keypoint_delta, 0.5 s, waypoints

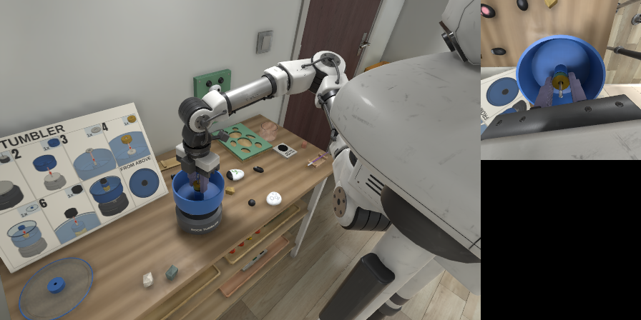R -77 526 523, 0 100 0, 82 0 -58, 30. Base. Camera 671, 5 63 77, 100 -8 0

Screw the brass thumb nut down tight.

R500500501484500494515500507
